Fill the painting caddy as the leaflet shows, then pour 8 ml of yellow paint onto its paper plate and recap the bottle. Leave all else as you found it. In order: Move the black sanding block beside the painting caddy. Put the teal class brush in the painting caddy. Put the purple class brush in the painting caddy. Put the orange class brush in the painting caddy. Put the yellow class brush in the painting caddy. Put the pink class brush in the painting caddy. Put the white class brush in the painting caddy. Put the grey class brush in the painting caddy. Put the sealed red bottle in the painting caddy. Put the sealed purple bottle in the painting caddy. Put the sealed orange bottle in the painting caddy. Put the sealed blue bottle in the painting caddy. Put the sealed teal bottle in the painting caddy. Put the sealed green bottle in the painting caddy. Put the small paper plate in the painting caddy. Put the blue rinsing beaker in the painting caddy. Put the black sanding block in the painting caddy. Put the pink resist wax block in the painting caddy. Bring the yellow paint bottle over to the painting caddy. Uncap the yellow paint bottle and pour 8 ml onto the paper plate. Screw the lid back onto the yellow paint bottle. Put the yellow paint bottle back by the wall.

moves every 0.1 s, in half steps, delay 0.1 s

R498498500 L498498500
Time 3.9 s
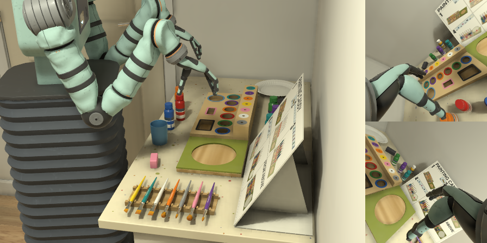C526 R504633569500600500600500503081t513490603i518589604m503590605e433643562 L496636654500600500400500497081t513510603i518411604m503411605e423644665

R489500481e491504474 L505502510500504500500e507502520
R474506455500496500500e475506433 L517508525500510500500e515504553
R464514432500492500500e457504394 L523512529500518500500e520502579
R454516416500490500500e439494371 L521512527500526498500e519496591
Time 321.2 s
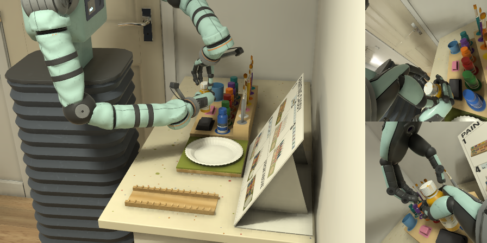C526 R511656623497510599600497504000t512543600i518539602m504529597e422637556 L511645612501600507553505415042t513488604i520434605m505433605e493580649

L498496502t500497500i500503500m500503500
Lt500495500i500505500m500505500
Li500505500m500505500
Lt500496500i500505500m500505500
Lt500496500i500505500m500505500
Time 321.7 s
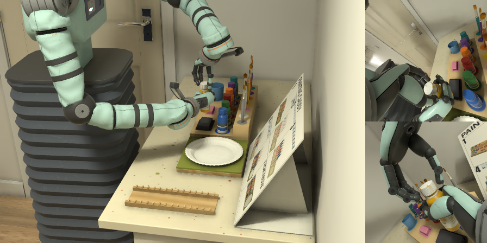C526 R511656623497510599600497504000t512543600i518539602m504529597e422637556 L511645612502600507553505415034t513485604i520438605m505438605e493580649

Li500505500m500505500
Lt500497500i500505500m500506500
Lt500497500i500505500m500506500
Lt500496500i500505500m500506500
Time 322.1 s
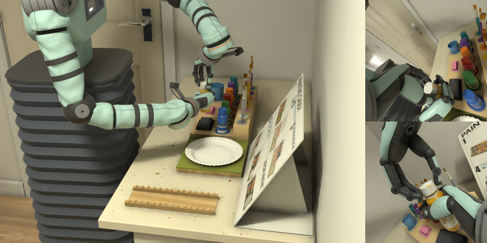C526 R511656623497510599600497504000t512543600i518539602m504529597e422637556 L511645612502600507553505415025t513481604i520444605m505444606e493580649

Lt500499500i500501500m500501499
Lt500493499i499503499m500503498
Lt501487497i499505498m500506497
Lt501484496i499507498m500508497
Li499507498
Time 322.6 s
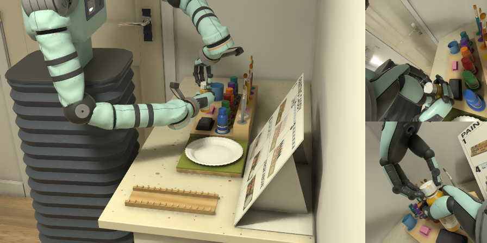C526 R511656623497510599600498504000t512543600i518539602m504529597e422637556 L511645612502600507553505415021t513480604i520446605m505446605e493580649

Lt501484496i499509498m499509497
hold
Lt502484496
hold
L498496502500492500500
L498496502500484498500
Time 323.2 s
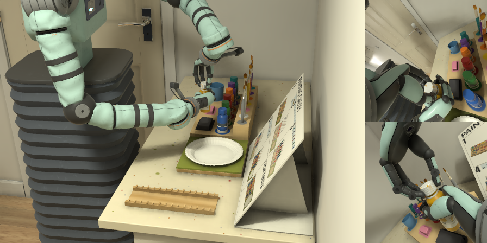C526 R511656623497510599600498504000t512543600i518539602m504529597e422637556 L511645612502600507554505416019t513479604i521447606m505448605e493580649

L498498500498474498500
L498498502498468498500
L498496502500466498500
L498496502500468498500
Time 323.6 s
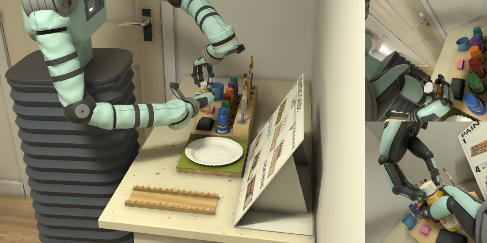C526 R511656623496510599600498504000t512543600i518539602m504529597e422637556 L511645611501600506570503429019t513479604i521447606m505448605e493580650

L498498502500476498500
L498498502500484498500
hold
hold
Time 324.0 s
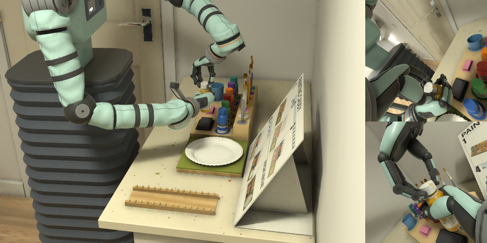C526 R511656623496510599600498504000t512543600i518539602m504529597e422637556 L511645611502600507581502441019t513479604i521447606m505447605e494580651

L498496502498492500500
L498496502498482498500
L498498502500470498500
L496498502500460498500
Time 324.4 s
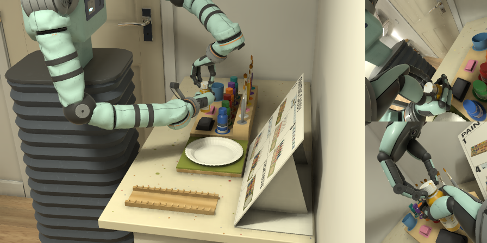C526 R511656623496510599600498504000t512543600i518539602m504529597e422637556 L511645611502600506586501449019t513479604i521447606m505447605e494580653

L496498501499446496500
L498496502497434494500t503484495i498509497m500507497
L498496502497424494500
L498498502497416494500e518498576
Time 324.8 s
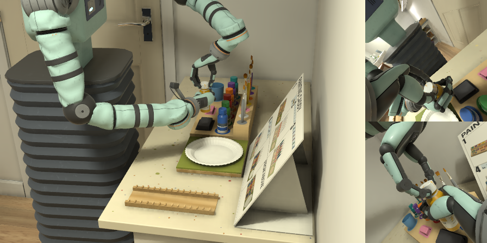C526 R511656623496510599600497504000t512543600i518539602m504529597e422637556 L511645611503600507600498491019t513479604i521447606m505448605e497580661

L498496502497414494500
L498496502497414494500
L498496500497412494500
L498496500497412494500
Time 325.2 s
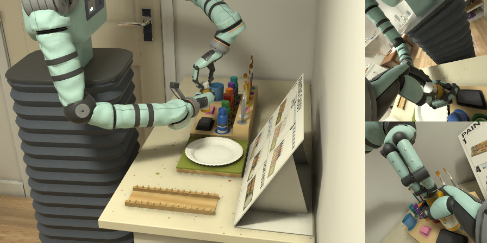C526 R511656623497510599600497504000t512543600i518539602m504529597e422637556 L511645611503600508584493553019t513479604i520447606m505448605e501580678

L498496502495414495500e499484573
L498498502497414494500
L498498502497414492500
L498496502497414492500
